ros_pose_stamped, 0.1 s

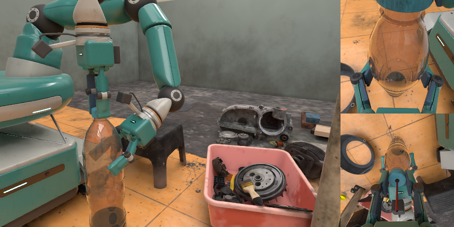R 469 58 367, 1 0 -100, -95 30 -1, 32. L 469 58 245, -21 -84 -50, -97 24 0, 78. Camera 851 -244 487, -54 80 -27, 83 56 1
right_pose: {position: {x: 0.4692, y: 0.0583, z: 0.3668}, orientation: {x: -0.590, y: 0.808, z: -0.003, w: 0.003}}
right_gripper: {position: 0.0317}
left_pose: {position: {x: 0.4693, y: 0.0578, z: 0.2451}, orientation: {x: 0.535, y: -0.680, z: 0.310, w: 0.395}}
left_gripper: {position: 0.0779}

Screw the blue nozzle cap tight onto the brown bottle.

right_pose: {position: {x: 0.4685, y: 0.0579, z: 0.3646}, orientation: {x: -0.524, y: 0.851, z: -0.001, w: -0.002}}
right_gripper: {position: 0.0419}
left_pose: {position: {x: 0.4689, y: 0.0563, z: 0.2438}, orientation: {x: 0.535, y: -0.680, z: 0.310, w: 0.393}}
left_gripper: {position: 0.0740}
